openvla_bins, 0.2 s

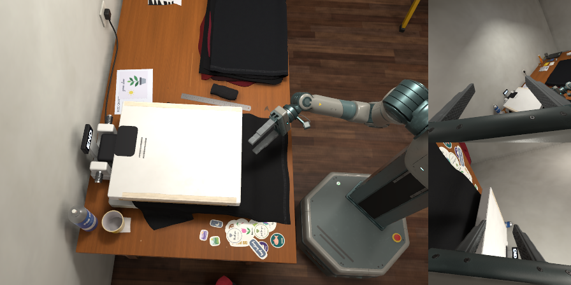R 154 12 1450, -73 67 -13, -28 -47 -84, 68. L 442 207 708, -77 -56 31, 60 -47 64, 128. Camera 1516, 3 -40 -91

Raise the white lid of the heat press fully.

132 137 147 138 123 136 135 128 128 128 128 128 128 255
